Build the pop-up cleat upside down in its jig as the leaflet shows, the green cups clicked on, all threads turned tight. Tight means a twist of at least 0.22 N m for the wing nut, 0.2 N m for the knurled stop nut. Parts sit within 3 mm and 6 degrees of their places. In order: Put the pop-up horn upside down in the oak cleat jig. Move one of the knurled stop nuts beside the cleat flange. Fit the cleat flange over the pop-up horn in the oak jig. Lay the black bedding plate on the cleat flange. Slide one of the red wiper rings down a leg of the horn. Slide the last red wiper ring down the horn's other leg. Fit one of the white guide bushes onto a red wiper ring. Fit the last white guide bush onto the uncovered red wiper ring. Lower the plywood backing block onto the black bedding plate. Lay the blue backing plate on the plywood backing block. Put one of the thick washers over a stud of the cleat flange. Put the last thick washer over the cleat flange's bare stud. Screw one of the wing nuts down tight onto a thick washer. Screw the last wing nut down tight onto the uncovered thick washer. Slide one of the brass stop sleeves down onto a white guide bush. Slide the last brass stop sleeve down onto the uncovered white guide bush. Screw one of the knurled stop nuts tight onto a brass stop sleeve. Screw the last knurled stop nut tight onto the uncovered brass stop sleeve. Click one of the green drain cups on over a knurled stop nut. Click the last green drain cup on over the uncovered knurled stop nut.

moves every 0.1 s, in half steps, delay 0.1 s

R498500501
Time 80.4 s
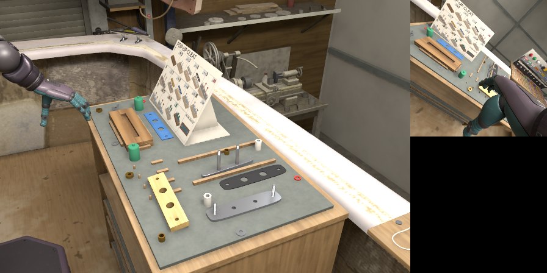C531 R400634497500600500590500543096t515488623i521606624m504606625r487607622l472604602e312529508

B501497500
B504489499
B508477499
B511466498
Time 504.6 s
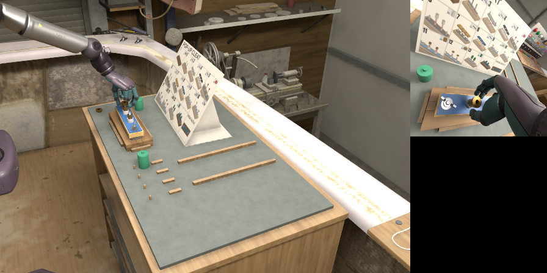C531 R424667588490600499600510503032t515523625i523570626m506570625r490541563l478541557e339569542

R498494501499378506500
R498494501499382506500r500500501l501500501
R500492503498382504500r500499501
R501492502496376505500l501500501
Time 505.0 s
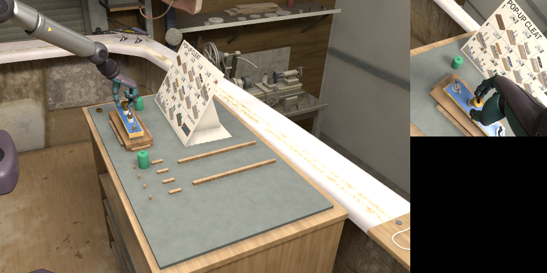C531 R424667588490599490576514563032t515523625i523570626m506570625r490541565l478540558e355561525

R500492503496366505500l500499501
R498494501496360505500
R497494500501356504500
R498494497502354503500
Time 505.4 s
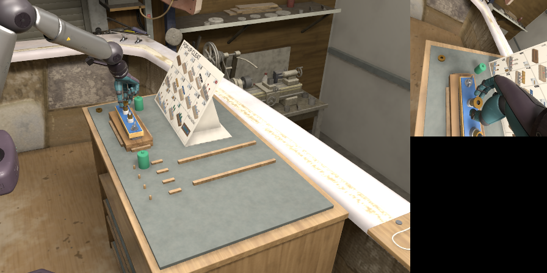C531 R424667589498598481516519597032t515523625i523570626m506570625r490540566l478539560e375564512

R496494495502354503500
R498496494502354503500
R497496492502354503500
R498498491500354503500
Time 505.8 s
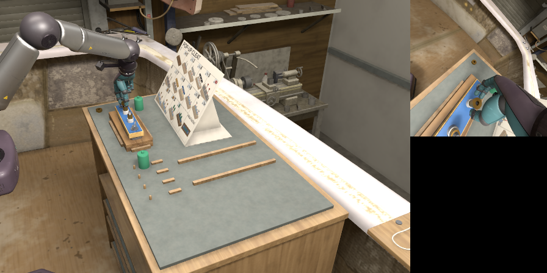C531 R423666589511598485442518579032t515523625i523570626m506570625r490540566l478539560e391574508

R498498491500354503500
R498500491498354501500
R498500494498358501500
R500500493498376501500
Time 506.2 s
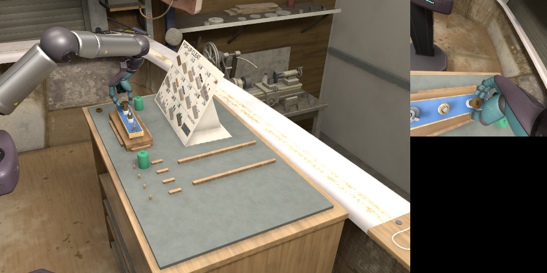C531 R424666589518598498403518514032t515523625i523570626m506570625r490540566l478539560e399586515

R500498493498400501500
R498498494498436501500
hold
hold
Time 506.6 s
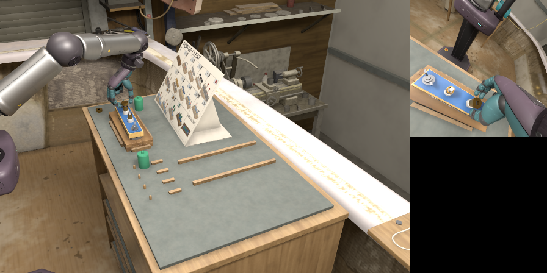C531 R424666588516598507408517464032t515523625i523570626m506570625r490540566l478539560e400591522

R500500497500496500500
hold
hold
hold
R498496497t500507500i500494500m500495500
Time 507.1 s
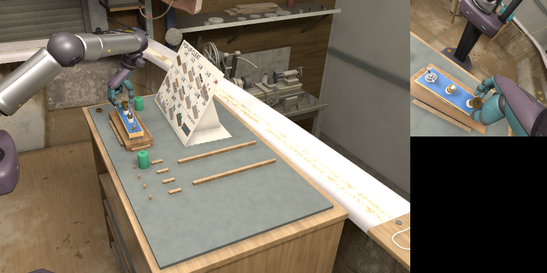C531 R424666588516599507410517461032t515523625i523570626m506570625r490540566l478539560e399592523

R498496497500502500500
R498496497500506500500t500507500i500494500m500495500
R498498497500512500500t500501499i500494500m500495500
R498498497500530500500t500503499i500498500m500499500
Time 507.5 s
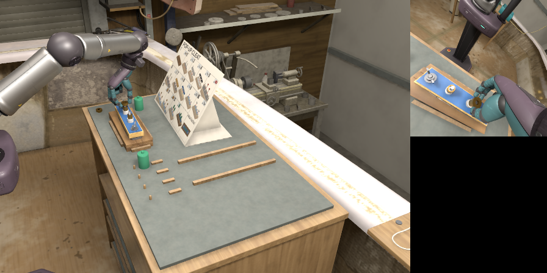C531 R424666588516599507409517462022t515528625i523564626m506565626r490540566l478539560e399592523

R497498500500554500500t500508498i500498499m500498499
R498498501500588500500t501514497i500497498m500497498r500500497l501501498
R498498501500618500500t502516496i499495498m500495498
R498498501502638499500t502514496i499494498r500500497l501501497
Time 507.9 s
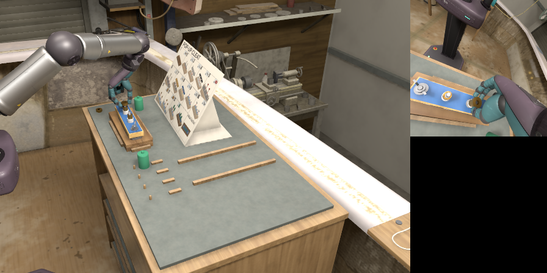C531 R424666589517598501402517492020t514529625i524563625m506565625r490540564l479540558e400590520

R498498501502648499500r500500497
R500498503502650499500l500500498
R501498502501652502500t503513497m500494498r500500497l500500498
R503498500501652502500
